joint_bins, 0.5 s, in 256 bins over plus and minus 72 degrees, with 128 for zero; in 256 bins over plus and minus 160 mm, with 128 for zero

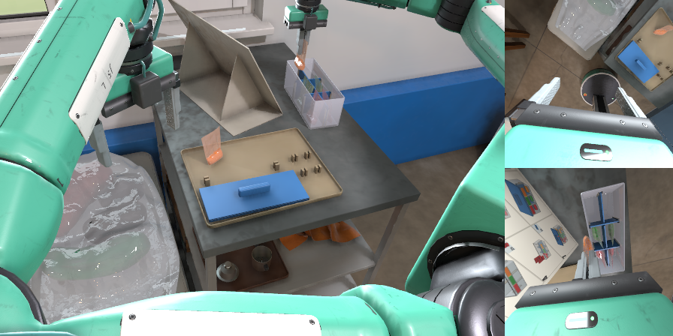R joints 98 45 -98 63 -84 91 -127, 727 -416 996, -1 0 -100, -56 -83 0, 2. L joints 114 51 -90 104 -71 104 -125, 538 266 1159, 0 0 -100, 0 -100 0, 110. Torso joints 604. Base. Camera 127 510 1530, 46 -57 -68, -75 -66 5

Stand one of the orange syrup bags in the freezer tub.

122 118 129 93 128 125 102 13 128 128 128 128 128 128 128 255 128 128 128 128
